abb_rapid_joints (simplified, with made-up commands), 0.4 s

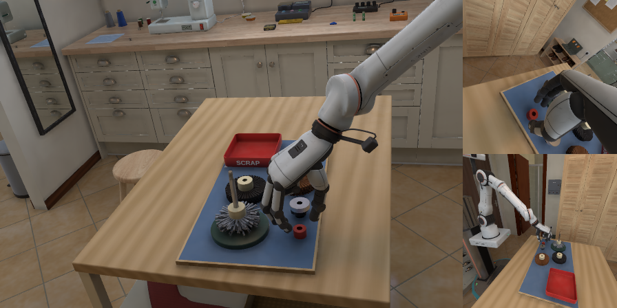R joints 10 13 119 44 27 -82, 619 -14 923, 0 -1 -100, 93 37 0, 45, tips 21 34 177, 34 99 178, 9 100 178, -13 57 87, -31 56 79. Torso joints 503. Camera 558 783 1558, 20 -85 -49, -98 -15 -14
MoveAbsJ [10.4,12.8,119.0,44.0,27.4,-82.2], v10, fine, tool0;
g_MoveTo 44.8;
Set_thumb [21.3,33.6,176.5];
Set_index [33.8,99.1,177.6];
Set_middle [8.7,100.3,177.8];
Set_ring [-13.4,57.4,86.8];
Set_little [-31.4,56.2,78.7];
Set_torso [502.7];

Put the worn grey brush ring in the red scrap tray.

MoveAbsJ [10.2,8.9,109.6,23.9,39.1,-66.0], v300, fine, tool0;
g_MoveTo 46.9;
Set_thumb [21.4,32.7,176.5];
Set_index [33.8,99.7,177.6];
Set_middle [8.7,100.9,177.8];
Set_ring [-14.5,58.0,93.2];
Set_little [-30.3,57.0,82.4];
